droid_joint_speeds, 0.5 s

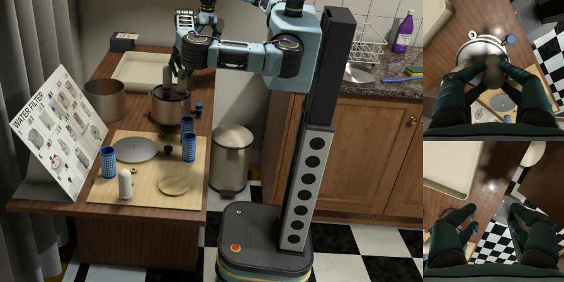R joints 88 78 -77 126 -83 99 19, 379 -297 1041, 0 1 -100, -87 -49 0, 55, tips 18 -36 131, 19 36 131, -19 36 131, -19 -36 131. L joints 91 10 -88 89 -89 91 -133, 435 -37 995, 0 -1 -100, -85 53 0, 19, tips 21 15 131, 19 -20 131, -19 -15 131, -19 18 130. Torso joints 715. Base. Camera 193 1479 1681, 6 -84 -54, -99 -12 7

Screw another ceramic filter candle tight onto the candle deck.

[0.00, -0.01, 0.00, -0.01, 0.00, 0.00, 0.00, 0.50, 0.000, 0.000, 0.000, 0.000, 0.000, 0.000, 0.000, 0.000, 0.000, 0.000, 0.000, 0.000, 0.02, 0.00, 0.02, -0.01, 0.02, 0.02, -0.01, 0.71, -0.003, 0.013, 0.000, 0.000, -0.006, 0.000, 0.000, -0.014, 0.000, 0.000, 0.009, 0.001, 0.000, 0.000, 0.000, 0.000]
